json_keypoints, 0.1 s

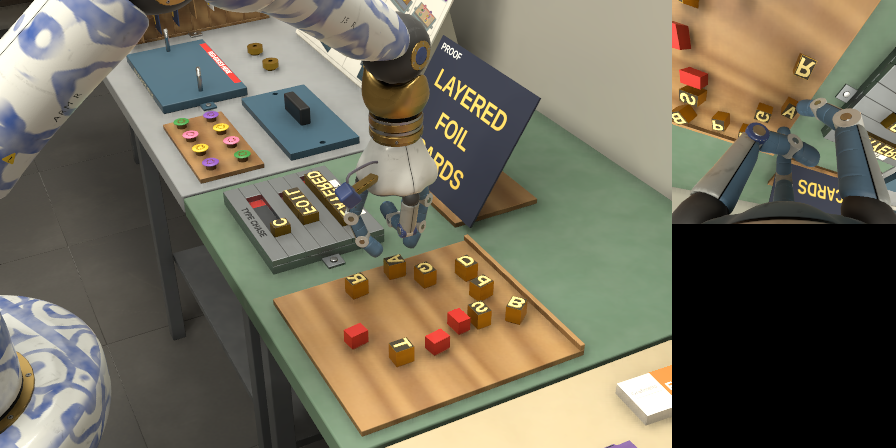R 549 -162 49, 0 -1 -100, 47 88 -1, 36, tips 0 29 103, 22 13 147, -21 12 147. Base. Camera -186 -734 689, 62 56 -54, 65 -76 -4
{"arm": {"points": [549.1, -160.9, 169.0, 535.5, -186.4, 49.2, 561.9, -136.9, 48.8], "thumb": [0.0, 28.6, 102.6], "index": [21.8, 12.6, 146.6], "middle": [-21.3, 12.0, 146.8]}, "base": [0.0, 0.0, 0.000]}

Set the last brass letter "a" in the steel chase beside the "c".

{"arm": {"points": [549.6, -161.6, 168.3, 536.0, -186.0, 48.3, 562.3, -136.6, 48.3], "thumb": [0.0, 28.0, 102.4], "index": [21.9, 12.5, 146.7], "middle": [-21.8, 11.7, 146.9]}}
